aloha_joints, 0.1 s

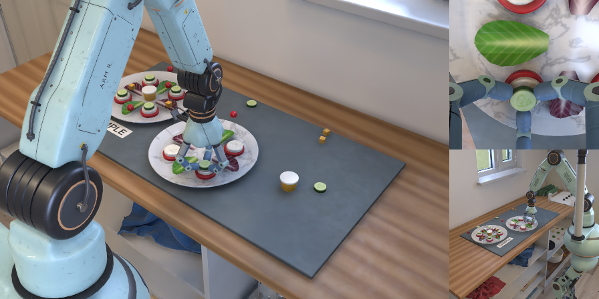R joints -9 29 122 -3 24 43, 399 68 37, 0 0 -100, 86 -51 1, 27, tips 0 -23 132, 18 10 132, -18 10 132. Torso joints 303. Base. Camera -267 -574 829, 59 51 -63, 65 -76 -2
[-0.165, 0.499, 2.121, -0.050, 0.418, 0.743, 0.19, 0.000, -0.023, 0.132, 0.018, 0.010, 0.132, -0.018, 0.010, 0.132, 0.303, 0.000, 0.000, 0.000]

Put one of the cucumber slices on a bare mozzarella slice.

[-0.162, 0.502, 2.121, -0.050, 0.414, 0.741, 0.09, 0.000, -0.021, 0.131, 0.016, 0.009, 0.131, -0.016, 0.009, 0.131, 0.303, 0.000, 0.000, 0.000]
